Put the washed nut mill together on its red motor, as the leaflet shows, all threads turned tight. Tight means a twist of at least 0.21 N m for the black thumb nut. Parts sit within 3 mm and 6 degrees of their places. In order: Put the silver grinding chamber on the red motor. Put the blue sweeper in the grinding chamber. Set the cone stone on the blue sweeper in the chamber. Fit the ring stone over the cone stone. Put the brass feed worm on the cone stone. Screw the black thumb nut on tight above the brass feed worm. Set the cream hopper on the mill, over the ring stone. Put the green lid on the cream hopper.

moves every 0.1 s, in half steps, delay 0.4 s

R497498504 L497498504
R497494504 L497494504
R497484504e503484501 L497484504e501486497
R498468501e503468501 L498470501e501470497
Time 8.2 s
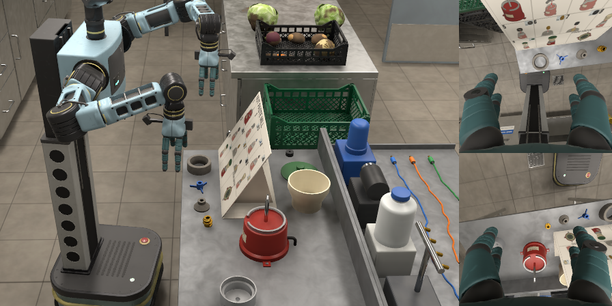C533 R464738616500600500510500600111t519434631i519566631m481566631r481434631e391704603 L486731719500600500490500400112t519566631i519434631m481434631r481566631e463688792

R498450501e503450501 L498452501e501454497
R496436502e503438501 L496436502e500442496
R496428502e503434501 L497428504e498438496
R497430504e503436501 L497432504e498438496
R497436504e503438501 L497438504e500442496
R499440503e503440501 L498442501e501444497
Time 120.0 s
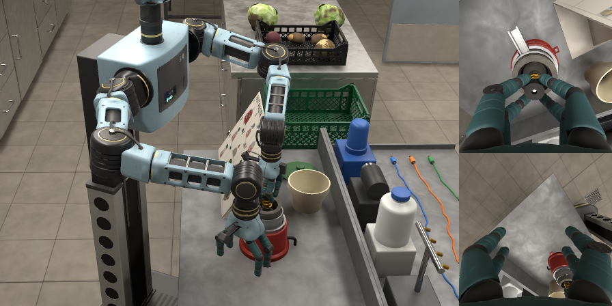C533 R512738509500600500420500559090t518447631i519553631m481553631r481447631e437675524 L534767608500600500555500584010t519512631i519486632m481487631r481512631e536691682

L498496505500666500500t499487493i500525485m500525485r500475484
L498496505500668500500i500524485m500524485
L498496505500668500500t499488494r500476485
L499496507499668498500i500524486m500523486
L499496507499668498500t499489494
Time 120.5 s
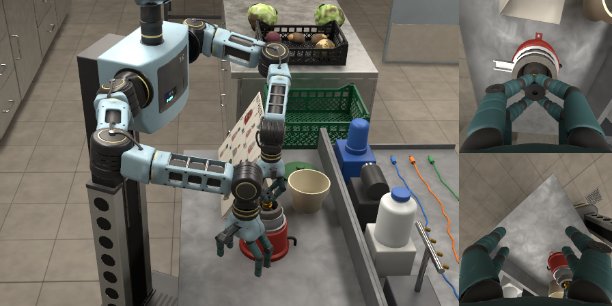C533 R512738509500600500420500559090t518447631i519553631m481553631r481447631e437675524 L533767608500600500600500506000t520506628i519491629m481491629r481508630e537690682

L499496507499668498500i500523486
L501496506500666500500
L501496506502666499500
L500496504502666499500
L500496504499668498500e499490494
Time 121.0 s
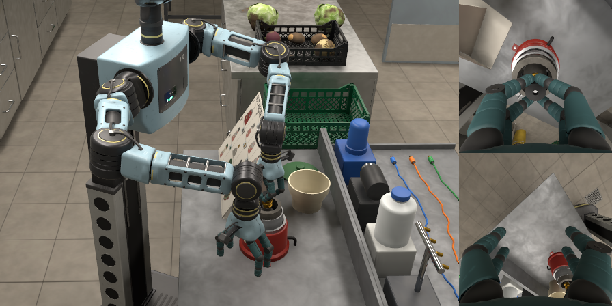C533 R512738509500600500420500559090t518447631i519553631m481553631r481447631e437675524 L533767608500600500550500413000t520506628i519491629m481492629r481509630e537689682

L500496504500668500500
L499496507500668500500
L499496507500668500500
L498496505500668500500
L497494504500668500500i500523487m500518489r500478487
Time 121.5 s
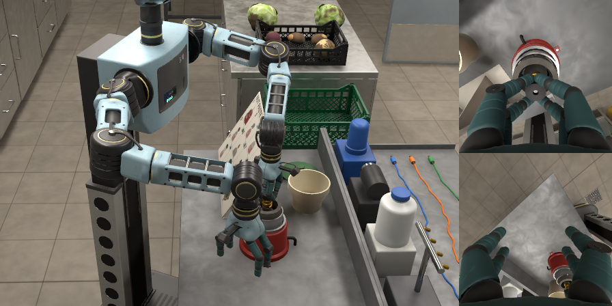C533 R512738509500600500420500559090t518447631i519553631m481553631r481447631e437675524 L533767608500600500445500416000t520506628i519491629m481492629r481509630e537688681

L496494505500668500500t497491495i500522487m500515490r500480488
L496494505500668500500t497492496i500523488m500515491r500479488
L496494505500660500500t497493497i500521489m500513492r500481489
L498494505500620500500t497496499i500520491m500510494r500482491
Lt497500501i500517493m500506497r500485493
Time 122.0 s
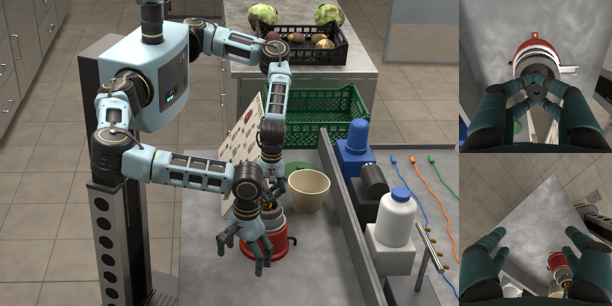C533 R512738509500600500420500559090t518447631i519553631m481553631r481447631e437675524 L534767608500600500401500512000t521503627i519490629m481498627r481507629e537687681

L497494506498534501500t496505503i500513495m500499500r500488496
L497494506t496508504i500510496m500496501r500491496
Lt496510504i500508497m500494502r500492497
Lt496511505i500507498m500492503r500494498
Lt496512505i500506498m500491503r500495498
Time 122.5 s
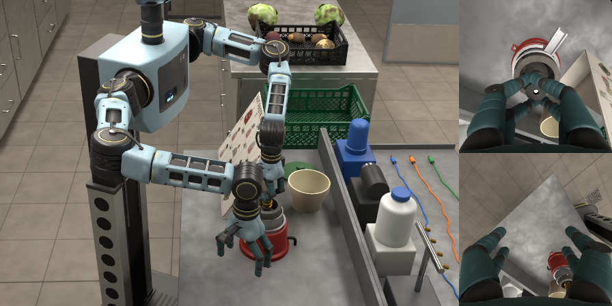C533 R512738509500600500420500559090t518447631i519553631m481553631r481447631e436675524 L534768608501600501448500585000t523496625i519488631m481501626r481510630e537687681

Li500505499m500490504r500496499
Lt497522508i500493502m500480507r500508502
Lt497550511i500467504m500454510r500531505
Lt497581501i500441496m500420499r500561495
Lt498578485i500430483m500423489r500566486
Lt498550480i500445478m500445482r500555479
Lt498524485i500467480m500469482r500535480
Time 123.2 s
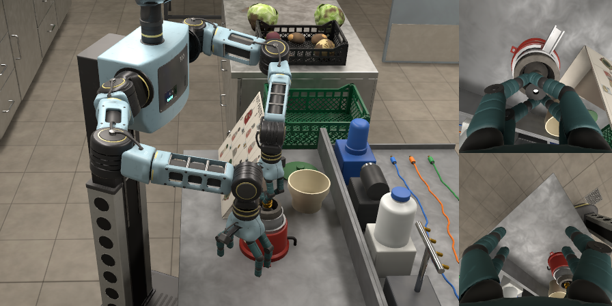C533 R512738509500600500420500559090t518447631i519553631m481553631r481447631e436675524 L534767608501600500452500588000t523496625i519485632m481501626r481514632e537687681

Lt499511491i500485488m500482487
hold
L497494504t500498501i500503502m500500499r500497501
L498474505500494500500t500496503i500509507m500508506r500492506
L502454508500486500500i500504503m500504503r500496503
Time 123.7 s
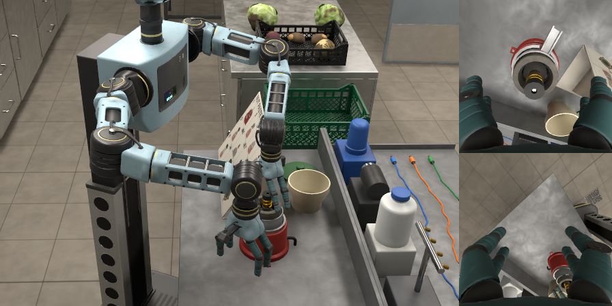C533 R512738509500600500420500559090t518447631i519553631m481553631r481447631e437675524 L534767608500600500453500588112t519588618i519412619m481416621r481586620e537687681

L515444519500466500500t500493505i500513509m500510508r500490508
L530448534500444500500t500482511i500529514m500527514r500473514
L549470553500418500500t500497502i500505504m500504503r500495503
L565494569500400500500t500505496i500491493m500493494r500507494
L574518578500388500500e511500558
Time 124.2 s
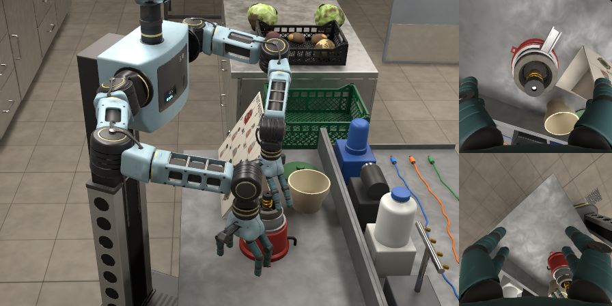C533 R512738509500600500420500559090t518447631i519553631m481553631r481447631e437675524 L534764608500600500451500587112t519589617i519413618m481412618r481588618e537685682

L578534581500384500500
L577544583500382500500i500495496
L575550587500382500500
L573556597500380500500
L569560606500382500500
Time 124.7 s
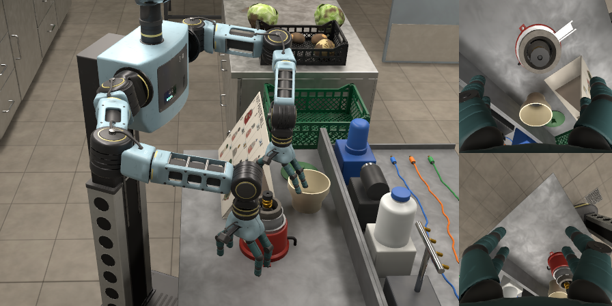C533 R512738509500600500420500559090t518447631i519553631m481553631r481447631e437675524 L543759617500600500414500552112t519586619i519416621m481416621r481584621e540682691

L569562615500386500500
L568562620500390500500
L564560622501400497500
L560558620501412497500
L551548602501432497500
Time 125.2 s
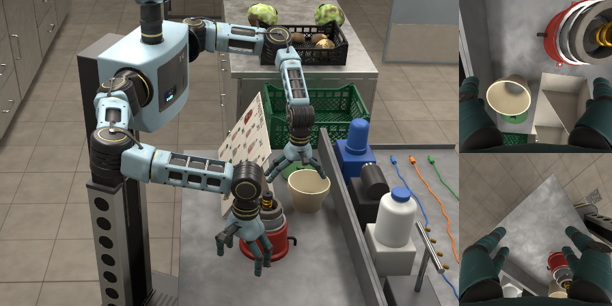C533 R512738509500600500420500559090t518447631i519553631m481553631r481447631e437675524 L558769634500600500403500475112t519588617i519413618m481412617r481588617e540686704

L538538579500450500500
L523524551
L511512528500486500500
hold
hold
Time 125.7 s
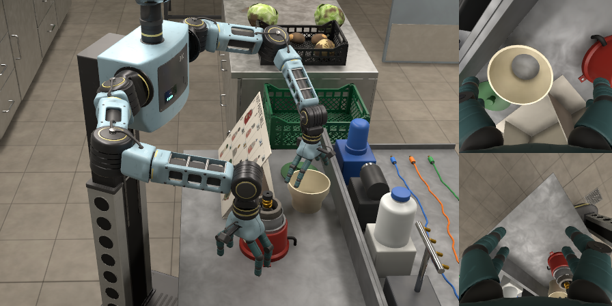C533 R512738509500600500420500559090t518447631i519553631m481553631r481447631e437675524 L571781656500600500438500421112t519588617i519413618m481412617r481588617e538691717

hold
hold
hold
hold
hold
